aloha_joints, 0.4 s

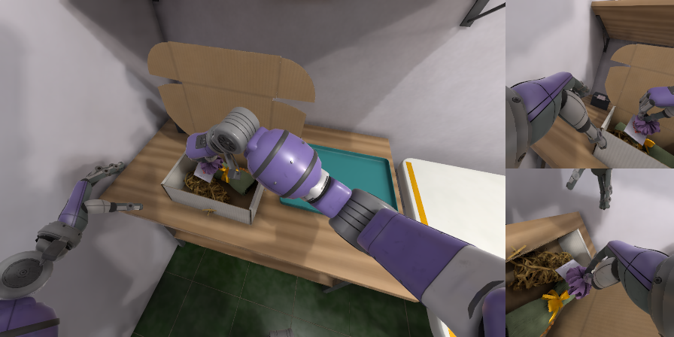R joints 62 12 -48 97 31 -68 -32, 543 59 904, 46 -11 -88, 23 97 0, 0, tips 19 49 122, 21 62 124, 4 45 124, -13 50 121. L joints 2 22 18 117 75 -30 4, 461 256 925, 55 -67 -50, -83 -40 -39, 96, tips 15 12 123, 21 -106 124, 4 -106 125, -13 -107 122. Torso joints 454. Base. Head -9 52. Camera 151 -11 1333, 61 -9 -78, -15 -99 0
[0.043, 0.387, 0.305, 2.042, 1.308, -0.520, 0.070, 1.00, 0.015, 0.012, 0.123, 0.021, -0.106, 0.124, 0.004, -0.106, 0.125, -0.013, -0.107, 0.122, 1.082, 0.206, -0.830, 1.692, 0.545, -1.194, -0.565, 0.00, 0.019, 0.049, 0.122, 0.021, 0.062, 0.124, 0.004, 0.045, 0.124, -0.013, 0.050, 0.121, 0.454, 0.000, 0.000, 0.000, -0.151, 0.901]

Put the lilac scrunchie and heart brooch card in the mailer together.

[0.042, 0.387, 0.306, 2.042, 1.308, -0.520, 0.070, 1.00, 0.015, 0.012, 0.123, 0.021, -0.106, 0.124, 0.004, -0.106, 0.125, -0.013, -0.107, 0.122, 1.034, 0.211, -0.848, 1.637, 0.522, -1.104, -0.591, 0.00, 0.016, 0.052, 0.120, 0.021, 0.060, 0.124, 0.004, 0.043, 0.123, -0.013, 0.050, 0.121, 0.454, 0.000, 0.000, 0.000, -0.149, 0.901]
